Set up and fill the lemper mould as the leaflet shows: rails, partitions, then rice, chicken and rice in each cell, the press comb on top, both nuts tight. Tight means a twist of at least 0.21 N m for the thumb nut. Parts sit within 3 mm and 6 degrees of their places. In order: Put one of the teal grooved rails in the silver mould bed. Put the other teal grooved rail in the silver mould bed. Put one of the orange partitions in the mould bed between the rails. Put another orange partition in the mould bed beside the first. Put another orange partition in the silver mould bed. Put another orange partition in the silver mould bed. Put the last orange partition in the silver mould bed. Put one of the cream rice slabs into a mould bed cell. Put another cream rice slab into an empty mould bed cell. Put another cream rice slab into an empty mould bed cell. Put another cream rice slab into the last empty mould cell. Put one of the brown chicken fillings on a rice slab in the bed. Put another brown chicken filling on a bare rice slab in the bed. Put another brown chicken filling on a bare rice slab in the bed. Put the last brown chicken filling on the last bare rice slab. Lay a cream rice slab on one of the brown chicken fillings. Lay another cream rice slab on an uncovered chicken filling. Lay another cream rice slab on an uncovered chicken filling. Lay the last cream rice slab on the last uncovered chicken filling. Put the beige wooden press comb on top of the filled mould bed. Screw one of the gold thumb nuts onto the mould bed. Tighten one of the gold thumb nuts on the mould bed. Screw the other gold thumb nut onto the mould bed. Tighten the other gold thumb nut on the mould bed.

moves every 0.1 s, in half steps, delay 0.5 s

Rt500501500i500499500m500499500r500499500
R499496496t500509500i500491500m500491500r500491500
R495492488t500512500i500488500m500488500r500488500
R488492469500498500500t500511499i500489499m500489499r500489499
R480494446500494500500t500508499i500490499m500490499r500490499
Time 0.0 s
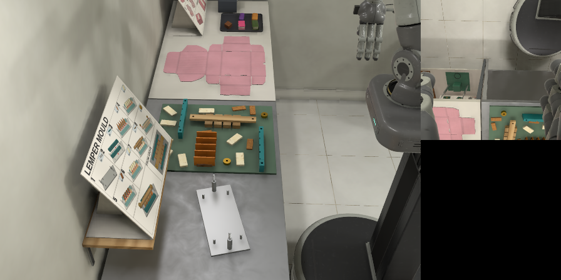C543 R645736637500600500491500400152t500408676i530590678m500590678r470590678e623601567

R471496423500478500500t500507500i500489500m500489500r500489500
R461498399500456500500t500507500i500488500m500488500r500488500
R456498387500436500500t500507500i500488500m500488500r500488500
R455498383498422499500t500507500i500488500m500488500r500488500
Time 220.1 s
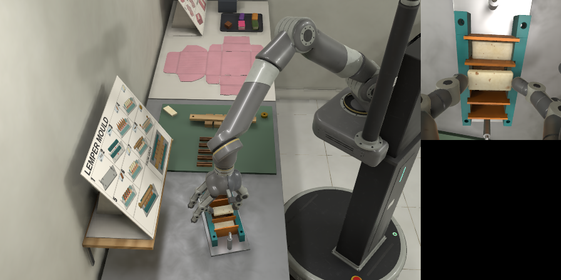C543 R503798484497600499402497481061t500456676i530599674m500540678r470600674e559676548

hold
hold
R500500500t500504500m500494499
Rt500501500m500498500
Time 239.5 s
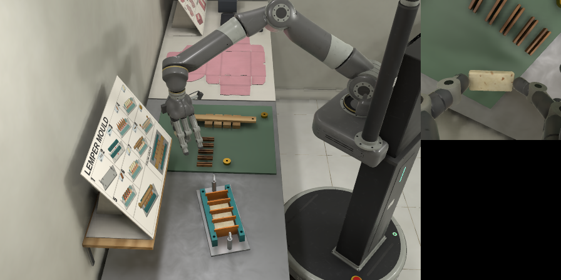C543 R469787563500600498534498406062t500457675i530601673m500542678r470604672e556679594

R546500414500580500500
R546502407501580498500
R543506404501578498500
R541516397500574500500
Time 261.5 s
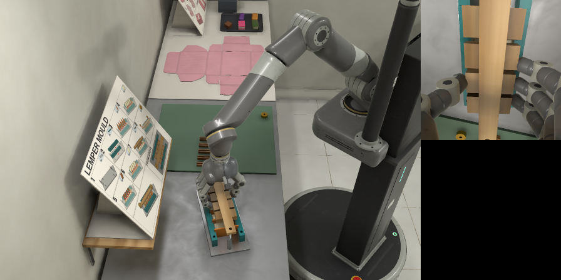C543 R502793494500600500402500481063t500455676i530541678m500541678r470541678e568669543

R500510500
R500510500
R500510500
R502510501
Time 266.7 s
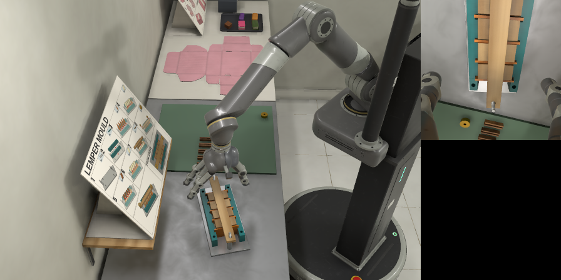C543 R503788501500600501402500481152t500412677i530614665m500588679r470620661e571665547

R504490530500488500500t500511500m500489500
R506494552500468500500t500509499m500489499
R509496567498444499500t500507500m500489500
R512496574498426499500t500506500m500489500e510478551
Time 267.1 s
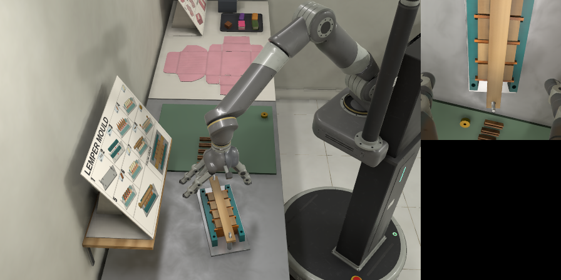C543 R503788501500600501402500481152t500410676i530624657m500587678r470625657e571665547

R510496574500416500500t500506500m500488500
R509498569500410500500t500507500m500488500
R507502567501410498500t500508500m500488500
R508502565502412499500t500508499m500488500
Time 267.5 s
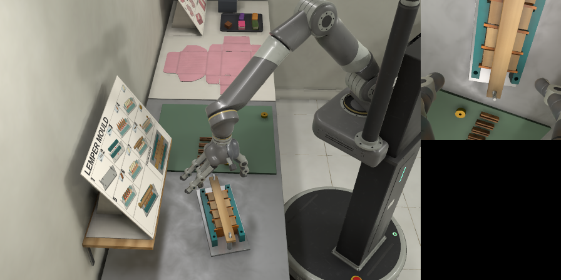C543 R504787511499600500409499458124t500423676i530625657m500571678r470625657e573661554

R509506563502412501500t500509499m500488500
R508510565500412500500t500509500m500488500
R509520569501412498500t500509500m500488500
R510530574501412498500t500510500m500488500
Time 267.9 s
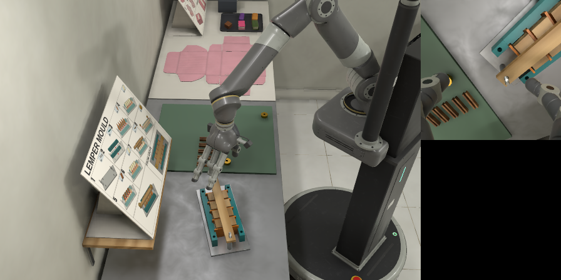C543 R506786527499600499456499410104t500430676i530625657m500557678r470625657e575658566

R508542565500424500500t500510500m500488500
R507550554502442501500t500510500m500495500
R504548535502466501500t500511500m500495500
R503538518500486500500t500512500m500497500
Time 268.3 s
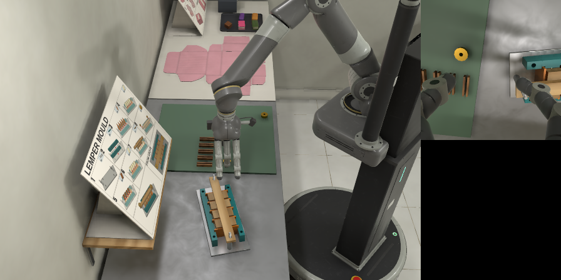C543 R508789541499600500522500402081t500440676i530625657m500543678r470625657e576657577

R502522507t500512500
Rt500512500m500498500
Rt500502499i500499501m500495499
Rt500501500i500499500m500499500
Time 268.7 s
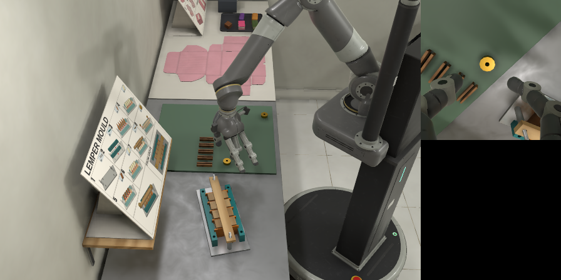C543 R509799553500600500563500422060t500451676i530625657m500534678r470625657e572661586

R500500500t500502500m500499500
R500512500t500501500i500501499m500502500
R498526499t500505500
R498534499t500503499i500500501m500495499r500499501
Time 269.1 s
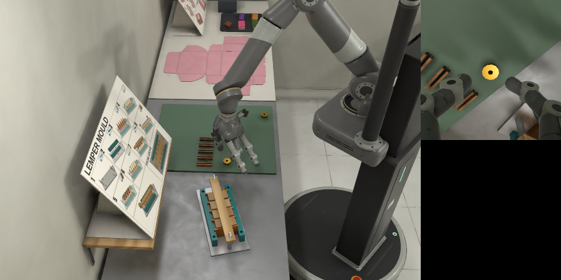C543 R510802554500600500564500423045t500463676i530625657m500530678r470625657e571662586

R500534500t500508498i500494505m500487497r500496504
R500530500t500501500i500499501m500500501r500500499
R500522500t500501501i500501499m500505501r500501499
R501512498r500504496
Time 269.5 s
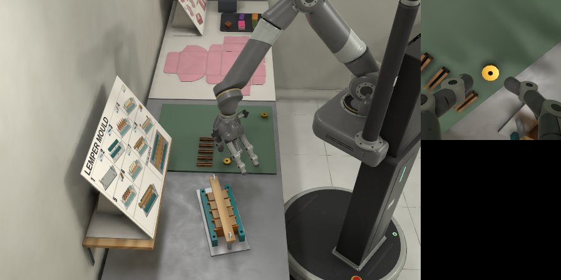C543 R509804554500600500564500423044t500463676i530625656m500530678r470625657e569663586

Rr500503497
Rr500504496
R499500502
Rr500503497
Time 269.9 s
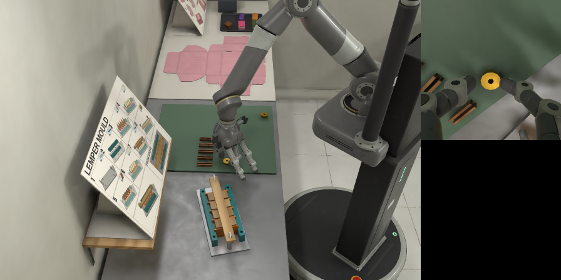C543 R509811553500600500564500423038t500467676i530624658m500528678r470621660e565667586

Rr500503497
Rt500506500m500494500r500504497
Rt500513500m500488500
Rt500509500m500492500
Rt500505499i500498502m500495499r500501499
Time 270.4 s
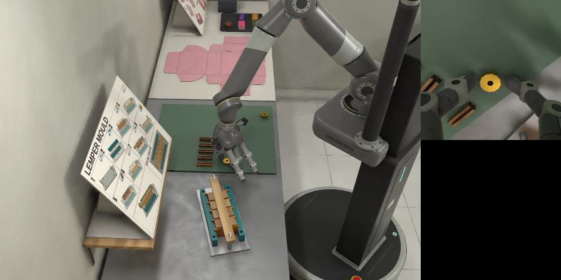C543 R509812553500600500564500423040t500467676i530625657m500530678r470620661e565667586

Rt500505498i500493506m500492497r500494505
Rr500493506
Rt500507498i500492506m500490497r500493506
R502498501i500492506r500492506
R500492500i500492506r500492506
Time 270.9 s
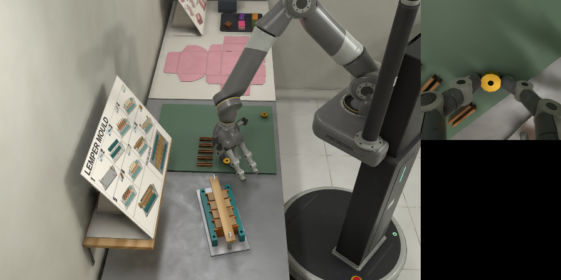C543 R509811553500600500564500423027t500474676i530624658m500524678r470624657e565667586

R500484500i500492505r500492506
R501472498i500492505r500492505
R501456488i500492505r500493505
R500440471500496500500i500492505r500496503
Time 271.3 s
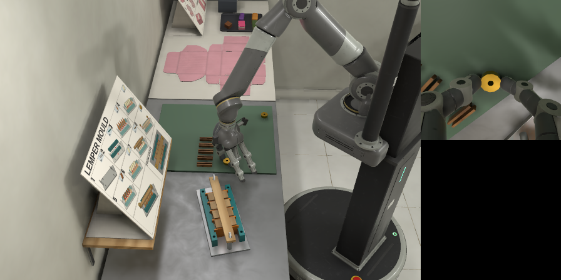C543 R509811553500600500564500423025t500474676i530615664m500523678r470616664e565667586

R500432444501486498500i500492504r500496502
R501436419501476498500r500501499
R502448402501468498500
R502458394500462500500i500496502r500506496
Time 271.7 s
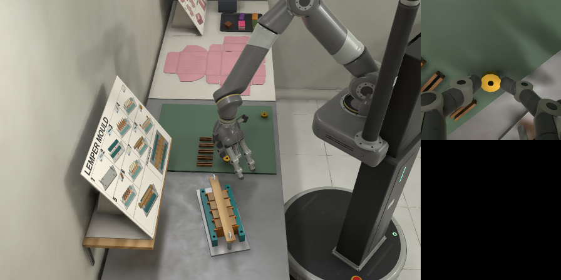C543 R509804552500600500564500423025t500475676i530605671m500523678r470607671e568664586

R502468388498458499500
R500478385499454498500e476520453
R501486384499450498500
R501492384499448498500
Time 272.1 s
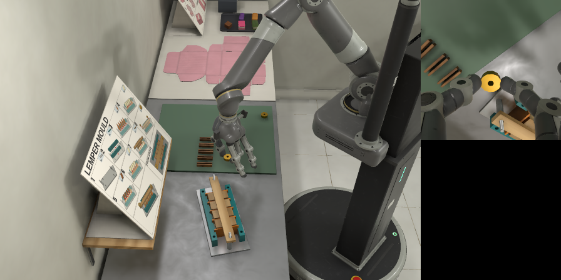C543 R509792536500600500576500435025t500475676i530598675m500523678r470601674e572660580

R503496384498448499500
R503500384498448499500
R503502384500450500500
R501502384500454500500
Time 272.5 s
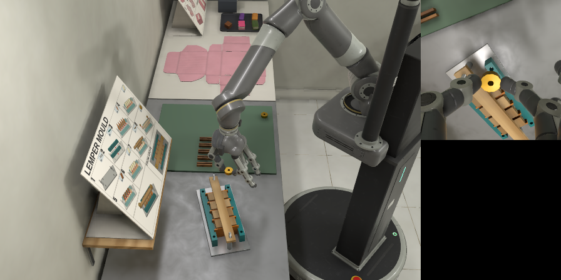C543 R510786508502600500595498470025t500475676i530595677m500523678r470602674e567664570

R501502384498458499500
R501502390498464499500
R503502405500472500500
R502502423499482502500
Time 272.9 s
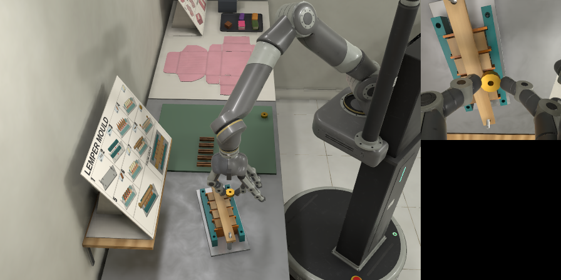C543 R510786485503600501600497504025t500475676i530595677m500523678r470602674e559674557

R501502448499492502500
R501502469
R500500485498500501500
hold
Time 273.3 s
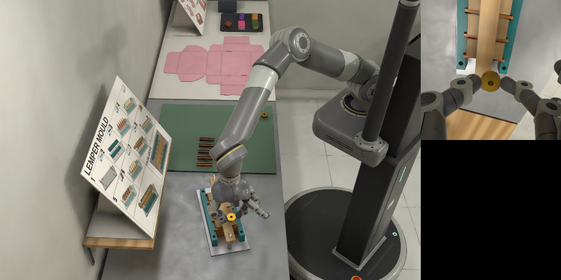C543 R510787462504600502595495532025t500475676i530595677m500523678r470602674e556685540

hold
hold
R500500500
R499500504
